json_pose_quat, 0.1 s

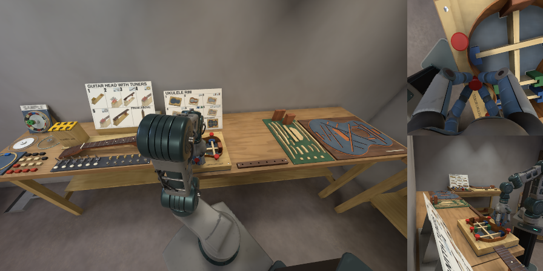R 391 -132 82, 0 -1 -100, 1 -100 1, 23, tips 0 -21 156, 22 0 156, 0 22 157, -21 0 157. Base. Head -37 43. Camera 6 113 693, 58 -44 -68, -61 -80 0
{"arm": {"position": [0.391, -0.132, 0.082], "rotation": [0.003, 1.000, 0.005, 0.002], "gripper": 0.023, "thumb": [0.000, -0.021, 0.156], "index": [0.022, 0.000, 0.156], "middle": [0.000, 0.022, 0.157], "ring": [-0.021, 0.000, 0.157]}, "base": [0.000, 0.000, 0.000], "head": [-0.650, 0.752]}

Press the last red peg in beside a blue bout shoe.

{"arm": {"position": [0.390, -0.132, 0.082], "gripper": 0.025, "thumb": [0.000, -0.023, 0.156], "index": [0.024, 0.000, 0.156], "middle": [0.000, 0.024, 0.157], "ring": [-0.023, 0.000, 0.157]}}
